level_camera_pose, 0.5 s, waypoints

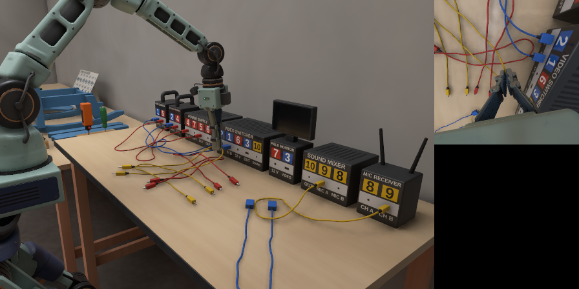R 1 331 1062, 7 100 -2, 44 -1 90, 2. Base. Camera 415, 0 30 95, 100 0 0
R500583515507600498544499590002 B500500500

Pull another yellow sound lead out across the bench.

R495536514509600499544497590000
